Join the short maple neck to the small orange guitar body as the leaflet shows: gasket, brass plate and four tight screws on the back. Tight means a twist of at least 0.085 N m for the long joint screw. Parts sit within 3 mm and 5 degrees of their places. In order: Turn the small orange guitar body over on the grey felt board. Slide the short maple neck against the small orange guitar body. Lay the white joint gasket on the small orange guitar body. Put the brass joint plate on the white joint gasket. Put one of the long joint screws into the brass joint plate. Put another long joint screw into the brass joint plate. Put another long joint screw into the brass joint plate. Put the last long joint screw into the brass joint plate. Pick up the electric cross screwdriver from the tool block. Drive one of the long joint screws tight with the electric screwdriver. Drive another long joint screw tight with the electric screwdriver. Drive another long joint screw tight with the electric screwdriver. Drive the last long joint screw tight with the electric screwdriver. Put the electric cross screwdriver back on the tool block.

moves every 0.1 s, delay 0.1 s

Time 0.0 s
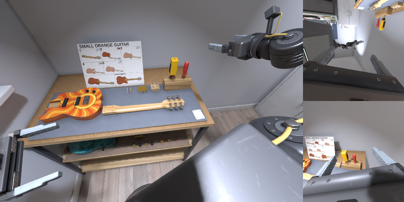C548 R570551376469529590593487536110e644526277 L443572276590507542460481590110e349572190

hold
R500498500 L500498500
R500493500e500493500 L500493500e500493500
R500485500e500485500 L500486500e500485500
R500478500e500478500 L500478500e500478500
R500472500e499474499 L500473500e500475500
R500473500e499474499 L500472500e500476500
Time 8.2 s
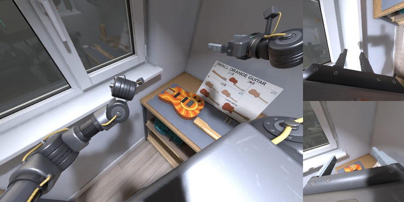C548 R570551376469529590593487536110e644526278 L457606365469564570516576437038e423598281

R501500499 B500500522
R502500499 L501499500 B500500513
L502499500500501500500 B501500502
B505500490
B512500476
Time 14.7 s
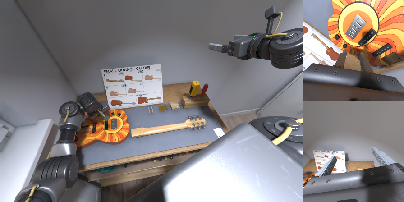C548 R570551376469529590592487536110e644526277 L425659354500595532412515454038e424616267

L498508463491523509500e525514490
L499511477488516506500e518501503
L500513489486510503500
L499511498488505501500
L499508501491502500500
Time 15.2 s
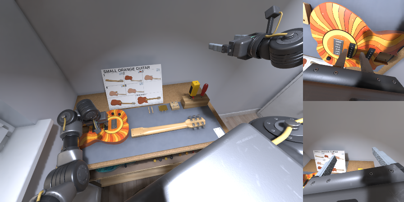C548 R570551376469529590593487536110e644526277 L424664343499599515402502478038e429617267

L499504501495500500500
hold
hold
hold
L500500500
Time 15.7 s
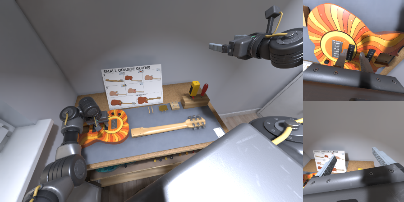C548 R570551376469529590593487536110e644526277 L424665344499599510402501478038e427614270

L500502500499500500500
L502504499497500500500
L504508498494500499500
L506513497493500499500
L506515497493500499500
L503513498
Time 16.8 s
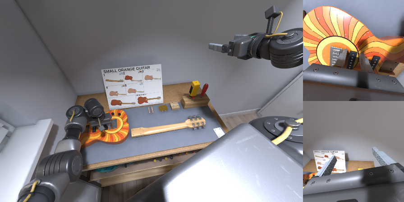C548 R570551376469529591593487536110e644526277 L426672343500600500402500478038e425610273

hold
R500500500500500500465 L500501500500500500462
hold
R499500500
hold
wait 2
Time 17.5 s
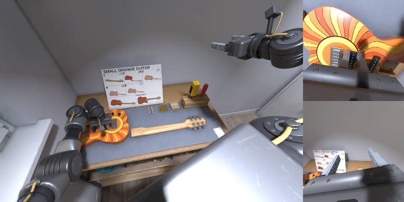C548 R570551376469529591593487536079e644526277 L426672343500600500402500478022e425610273

hold
Le495494504
Le490488507
Le488484509
Le491487508
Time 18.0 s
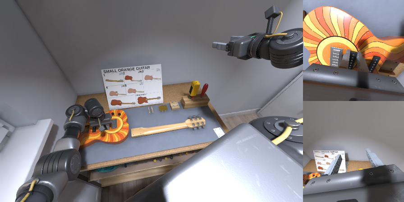C548 R570551376469529591593487536075e644526277 L427672343500600500402500478022e423608274

L500500500
L499500499
L499499498499500499500
L498498496498500499500
L497496493497500499500
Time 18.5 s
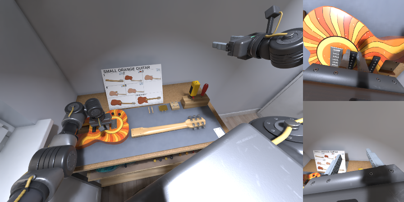C548 R570551376469529590593487536075e644526277 L427672342500600500402500478022e421605276

L496495490497497499500
L495495488498494499500
L495495488499488499500e504508494
R501499498 L496495489499483499500
L497496491500478500500
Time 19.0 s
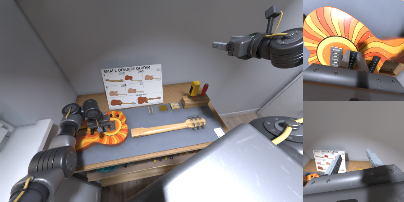C548 R570551376469529590593487536075e644526277 L425672338502600497404501472022e421607274

L497496493500475500500
L497496495500472500500
L497496496500470500500
L498496498500469500500
L498496501500471500500
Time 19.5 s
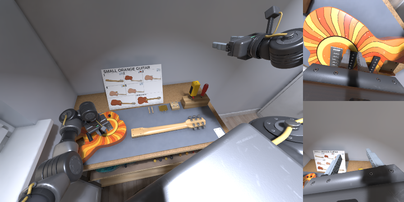C548 R570551376469529590593487536075e645526277 L423672334503600497428500431022e426613270

L498496504500471500500
L498497506501472501500
L497496507501472501500
L497496508500473500500
L496495507500472500500
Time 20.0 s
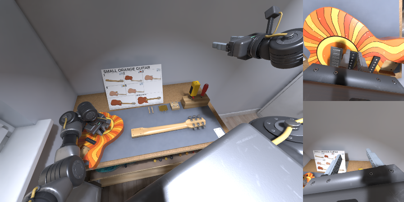C548 R570551376469529590593487536075e645526277 L422672336503600499464500407022e427615268

L496496506501473500500
R498500499499500501500 L496495506501473500500
R495501499498499503500 L496492506500474500500
R489504501495498506500 L495492505500473500500
R483507502493497508500 L495493504500474501500
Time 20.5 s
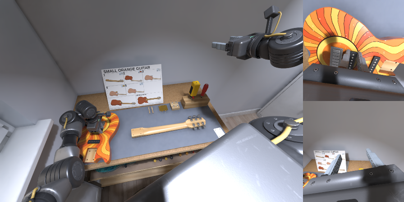C548 R569551376468530590593489536075e644526278 L420672340504600501509500400022e426615268

R477509504491496511500 L494495503500475501500
R471510504489495514500 L493495503500475501500
R465511506486493517500 L493495502501475500500
R460513506484492519500 L493494501501474500500
R456515507482492521500 L492492500502473498500
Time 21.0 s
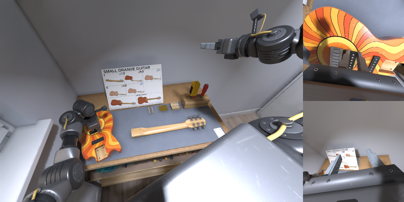C548 R555557379453538580588518544075e642529293 L417671342503600503555501417022e426617266

R455515507481492522500 L491489499504472497500
R454514506481493522500 L491487497506473497500
R455514504480494520500 L491485495508474497500
R456515502479496519500 L493482498511476496500
R457515501478497518500 L494480503514479496500
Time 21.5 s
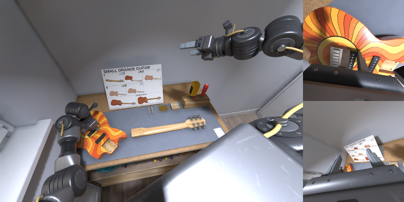C548 R534564382432540562571557541075e637540309 L412668341505599512585502447022e429622261

R457517499477499516500 L497478513515484497500
R458518497476500514500 L498478521516488498500
R459519495474502511500 L500479528516491498500
R459520493473503509500 L500480532516493499500
R459519490472504507500 L501480534517493499500
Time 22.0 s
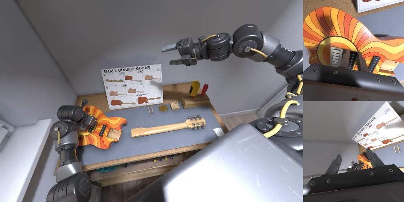C548 R513572382421543544552585512075e624557328 L410660348504593537596506473022e432626257

R460520489471505506500 L501480534517493499500
R460520488471506506500e461515528 L502481531517493500500
R460521487471506506500 L503481529518493501500
R460520485472506505500 L504483522517493501500e502505494
R459521483471507504500 L505483515518493501500
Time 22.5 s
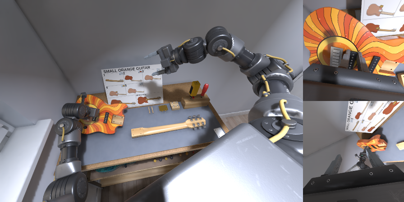C548 R493583377419551527541584466075e606568342 L411654364498580560599511488022e429625257

R459521481471508502500 L506487503517495501500
R458521479472508501500 L505488494518495502500
R458521477472508500500 L505489486518496502500
R458522476472508500500 L505490482518497502500
R458522476472509500500 L505491479517499502500
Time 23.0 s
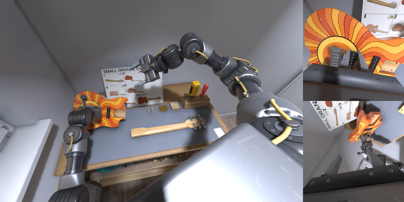C548 R473593369419558511532558425075e585575351 L412649367490560579599515501022e432632248

R459522477474509499500 L504492479517500502500
R459521478475508499500 L505494478517500502500
R460521479477507499500 L504496478516500502500
R462521481480506500500 L505498478516500502500
R465521484485505500500 L505499478515500502500
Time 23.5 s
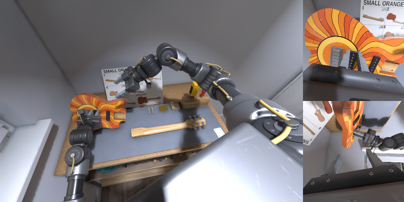C548 R450606357421561494519515403075e560585353 L414646356487532594598518508022e436641227

R469519488489504500500 L505501478515500502500
R473516492493503500500 L505502479514500502500
R478514494496502500500 L504503481513500502500
R483512496498501500500 L504504484511500501500
R488509497 L503504489507500501500
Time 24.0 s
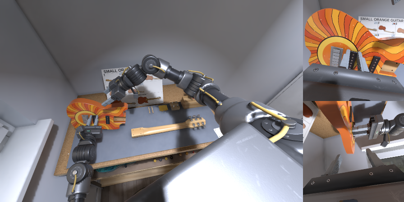C548 R437614353420560489514501401075e550590351 L415646348486507599597519512022e438644217

R492506498 L503504494503500500500
R495503499 L502503497
R498501500 L502503499499500500500
hold
hold
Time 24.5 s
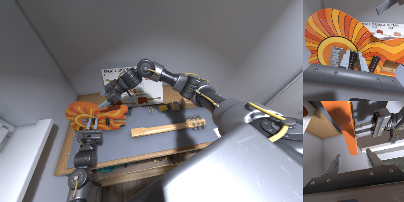C548 R432617352420560489514500401075e546592350 L416646345486499599597518514022e438644214

hold
hold
R501499500
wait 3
R498501500499500500500
R494504500498500500500
R488509501497500500500
R482513501496500500500
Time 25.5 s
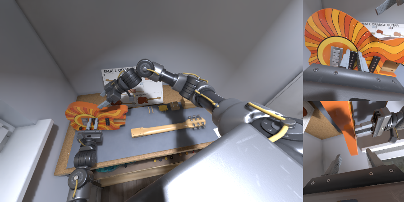C548 R431618352420559488514498401075e544593350 L416646345486499599597518514022e438644214

R477517501496500499500
R475518500496500499500
R475518499
R478516498499501500500
R482513497
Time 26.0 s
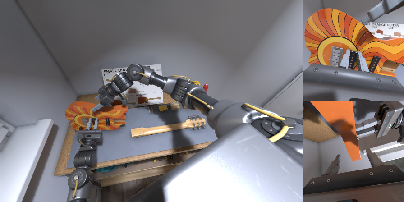C548 R421625352421559484514492401075e534594347 L416646345486499599597518514022e438644214

R486510498
R491507498
R495505499
hold
hold
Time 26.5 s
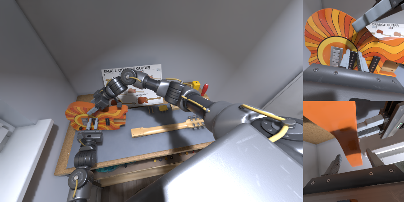C548 R414630351421559485513492401075e528595345 L416646345486499599597518514022e438644214

R500500500
hold
hold
L500498500500500500500
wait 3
L501498499
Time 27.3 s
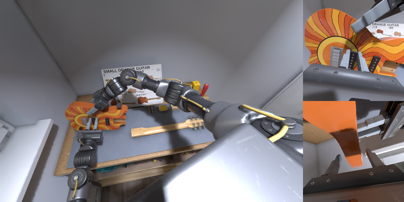C548 R414631351421559485513492401075e527595344 L416646345486500599597518514022e438644213

L500497499500500500500
hold
hold
hold
hold
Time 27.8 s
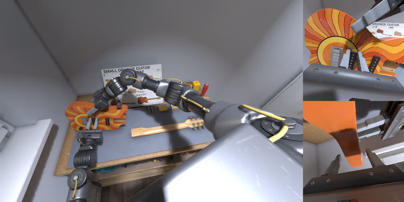C548 R414631351421559485513492401075e527595344 L416646345486500599597518514022e438644213

L500497499500500500500
hold
hold
hold
hold
R501499499500500500460 L500499498501500500518
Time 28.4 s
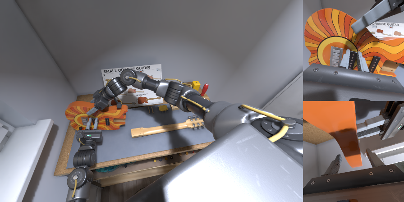C548 R414631351421559485513492401075e527595344 L416646345486501599597518513022e438644214

R501499499500500500460
R500499499500500500460
hold
L501502501
R500500501500500500460
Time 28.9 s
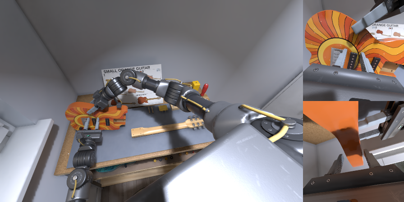C548 R414631351421559485513492401055e527595345 L415645345486499599597518513040e437644214

R501500500500500500460
R501500500500500500490
R501500500500500500490
R501500500500500500490
L501501496
L503504489
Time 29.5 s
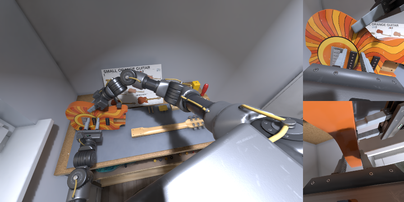C548 R414631351421559485513492401038e527595345 L416646345486500599597518513040e438644214

L503504476499499500500
L502500462498497499500
R501500499 L498492449498495497500
R501499497502500501500 L494487440497492494500
R502499492504500501500 L490483434495489493500
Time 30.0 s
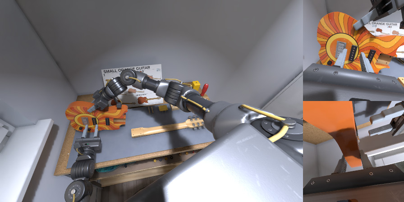C548 R414631351421559485513492401038e527595345 L416646331483502599597517516040e442645201

R502498486507500501500 L487481433494488492500
R503497480510500502500 L486479433494487491500
R504497475513500502500 L484479432493486491500
R504497471515499502500 L486479435494487491500
R505499469516499503500 L487481441494488492500
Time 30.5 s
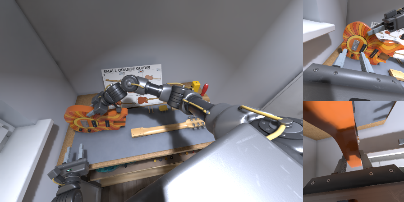C548 R415630342420559496512510401038e533602342 L410636295464517591593505536040e457638170

R505501468516498503500 L490485453496490494500
R504503468517499503500 L493490467497493496500
R504505469516499503500 L496495482498495498500
R504506469516499503500 L498498493499498499500
R504508469516499503500e506519485 L499499498
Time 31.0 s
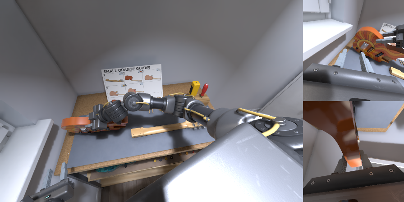C548 R417632329417555511512536408038e535609337 L406631278455526585588501547040e463634162

R504510469516499503500
R503511469516499502500
R504513470516499502500
R503515470516499502500
R504516472516499502500
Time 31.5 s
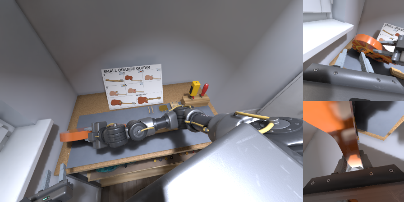C548 R419638315415547526510562422038e538619328 L406630277454526585588500547040e463634162

R503519472516499502500
R503520474516499502500
R503521476517499502500
R502522478516499502500e490515471
R502523479516499502500e491514472
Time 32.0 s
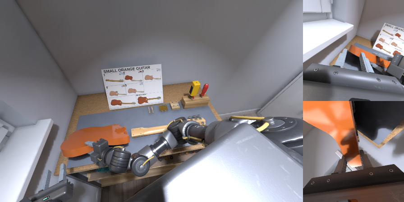C548 R421650302414532539507584446038e532630312 L406630277454526585588500547040e463634162

R501524480516499502500e492513472
R501525482516499502500e493513471
R501526484516499502500e493511470
R501525486516500502500e493510470
R501524487516500502500e492508470
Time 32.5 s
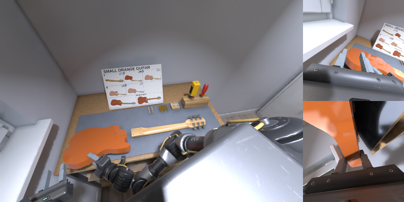C548 R422663295413516546503596473038e528636297 L406630277454526585588500547040e463634162

R500521489515500501500
R500517492513499500500
R500512494509499499500
R500508496506499499500
R500504496504500499500
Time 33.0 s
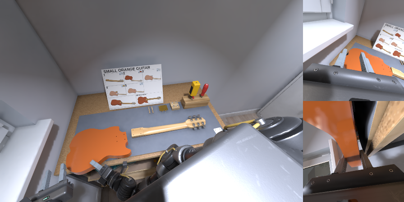C548 R422672292412502548499600494038e525638286 L406630277454526585588500547040e463634162

hold
hold
R500499498
hold
hold
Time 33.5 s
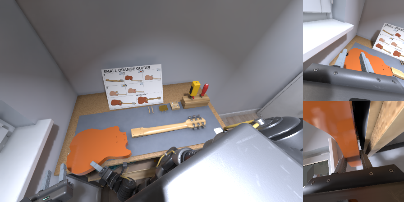C548 R422673291413501548499600496038e525638285 L406631277454526585588500547040e463634162

hold
hold
L501499499
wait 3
R500499499500500500500
hold
hold
R500499499
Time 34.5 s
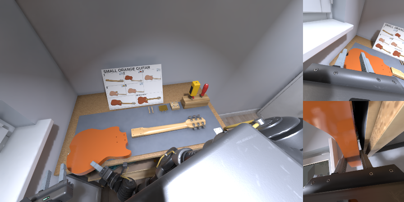C548 R422673291412501548499600496038e525638284 L406630277454526585588500547040e463634162

R500499499500500499525 L501500500500500500460
hold
hold
hold
hold
hold
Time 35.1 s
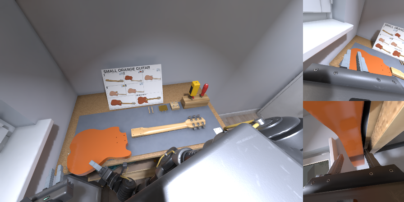C548 R422673291413501548499600496063e524638285 L406630277454526585588500547011e463634162

hold
hold
R502500499
R504500497501499499500
R509500494e511503499
R515500491e519506496
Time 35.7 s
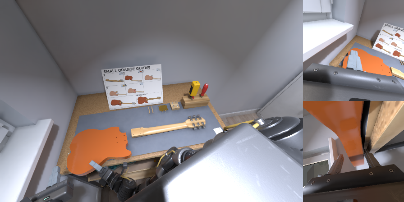C548 R423673291412502548500600496063e525638285 L406630277454526585588500547000e463634162

R523499488498499500500e528508498
R530495488495497499500e536506510
R535490491491494499500
R539486496486489498500
R541482504481485497500
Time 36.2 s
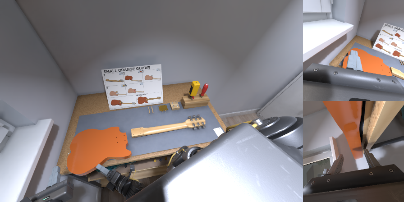C548 R434672286410506544502600490063e539641289 L406630278455526585588500547000e463634162

R543479513476483495500e552468578
R546480520473485491500e552455581
R549486526473488487500e551443577
R553491531474491483500e549433570
R556498535476495479500e544426562
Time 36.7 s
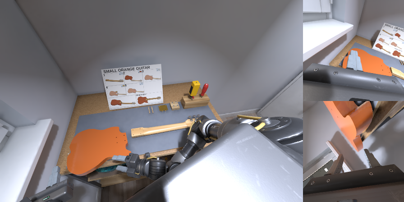C548 R456663292406529515520587455063e564625323 L406630277455526585588500547000e463634162

R560502539477497476500e540419555 L500500499
R560505540478498475500e539420542
R561505541479500474500e535422531 L499501501
R560504541481502473500 L497504504498500499500
R559501543483506472500 L493508509495500497500
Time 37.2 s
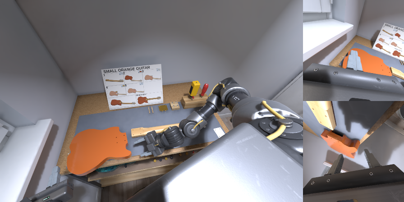C548 R487663312426566491551548428063e587582348 L406631278455526585588500547000e463634163

R555499544486510471500e515449510 L489516516490501495500
R551496546491515470500 L484523523486501493500
R548493548496519468500 L480529529483501491500
R545492549500522467500 L477533532481501490500
R541493547502523468500 L477535533480502490500
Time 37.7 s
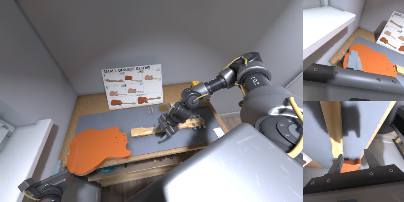C548 R512661333462592490546510412063e588561353 L399641288460547578589500546000e450642181

R535497541503521472500 L479535529482502491500
R529505533503518477500 L483534522485502493500
R521513524502513483500 L489531514489501495500
R513520514501508490500e484512504 L496527508494501497500
R507520507501504495500e491516501 L500521504497500498500
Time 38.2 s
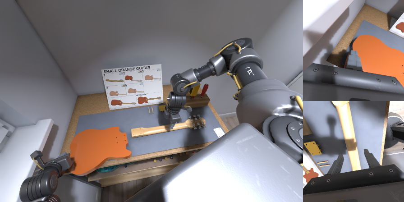C548 R526663348497600499520500402063e577558357 L391657299468570564590500544000e433645195

R503516503 L501514501
R501510502 L501508500
R500505500
hold
hold
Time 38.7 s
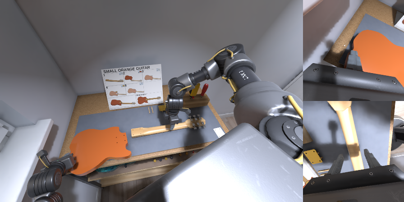C548 R527669349500600500518500402063e576562357 L391663300469571563590500544000e433644194

hold
hold
hold
R499500500
hold
R499500500
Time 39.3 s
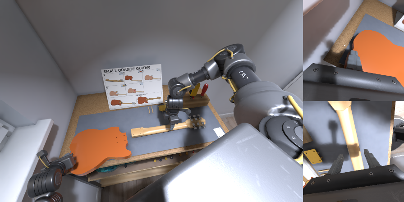C548 R527669350500600500518500402063e576562357 L391663300469571563590500544000e433644194

hold
hold
R500505500
R500510500
R500518499
R500522499
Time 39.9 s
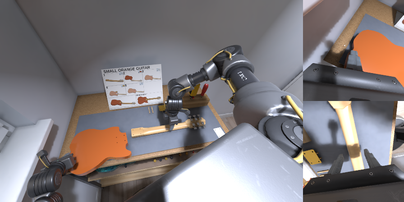C548 R527671350500600500518500402063e575563357 L391663300469571563590500544000e433644195

R500523500
R501519500
R500514500
R500509500
hold
